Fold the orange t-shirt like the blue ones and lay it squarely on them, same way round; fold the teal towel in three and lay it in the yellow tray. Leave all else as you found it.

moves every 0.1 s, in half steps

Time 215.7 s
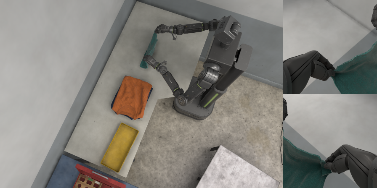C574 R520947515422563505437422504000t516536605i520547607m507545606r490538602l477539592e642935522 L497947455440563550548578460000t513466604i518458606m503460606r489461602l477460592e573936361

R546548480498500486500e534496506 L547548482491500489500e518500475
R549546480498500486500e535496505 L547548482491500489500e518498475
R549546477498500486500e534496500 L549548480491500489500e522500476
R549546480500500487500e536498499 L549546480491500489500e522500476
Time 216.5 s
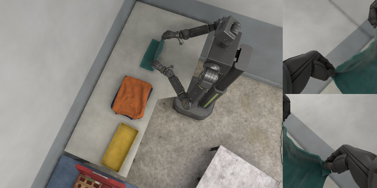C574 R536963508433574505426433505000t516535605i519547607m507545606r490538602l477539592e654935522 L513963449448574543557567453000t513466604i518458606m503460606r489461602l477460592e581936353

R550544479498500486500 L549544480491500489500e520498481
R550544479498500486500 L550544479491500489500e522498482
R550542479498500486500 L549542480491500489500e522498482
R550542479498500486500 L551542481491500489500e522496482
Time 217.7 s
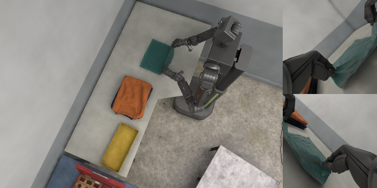C574 R560984499452588503413452506000t516535605i519547607m507545606r490538602l477539592e669932519 L537984440463587531568549445000t513466604i518458606m503460606r489461602l477460592e593935345

R521514491 L522514492496500495500
R512506495500500497500
hold
hold
hold
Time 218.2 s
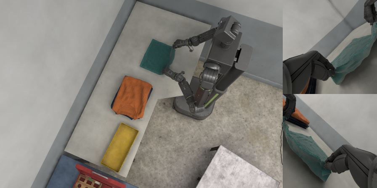C574 R562985498453588503412453506000t516535605i519547607m507545606r490538602l477539592e670932519 L539985439464588530568547444000t513466604i518458606m503460606r489461602l477460592e594935345

R496498501499502496500 L494498502497500497500
R491496505498502491500 L485496504495500494500
R482496510498502486500 L475496510491498489500
R476496515499502480500 L466496513487498485500
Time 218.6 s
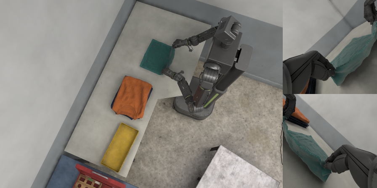C574 R561985498457590503410457507000t516535605i519547607m507545606r490538602l477539592e667931522 L537985440466590528570544443000t513466604i518458606m503460606r489461602l477460592e590934345

R472496516498504476500 L462496516483498480500
R472496516497504471500 L462496516482498478500
R473498515498504470500 L464496517481498477500
R473498512498504470500t504541472 L467498514481498477500
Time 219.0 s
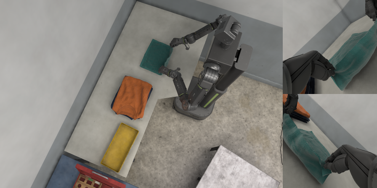C574 R557985501470595503405470509000t516535605i519546607m507545606r490538602l477539592e657929529 L531985442477595519575530441000t513466604i518458606m503460606r489461602l477460592e579933349

R473502512497504471500 L469500513481496477500
R473504512497504471500 L472504513482494478500e444490536
R473510512497502471500e436490517 L473510512482494478500
R474514509497502471500e435492513 L475516513484494477500
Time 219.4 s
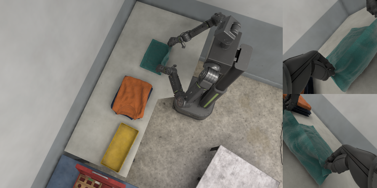C574 R553986503486599502402486512000t516535605i519546607m507545606r490538602l477539592e647927533 L526986444489599509579514441000t513466604i518458606m503460606r489461602l477460592e570931355

R475520510497502471500 L476520512484494477500
R476522509495504473500 L478522511484494477500
R478522508495504473500 L482520510484494477500
R482522507495504473500 L484520508484494477500
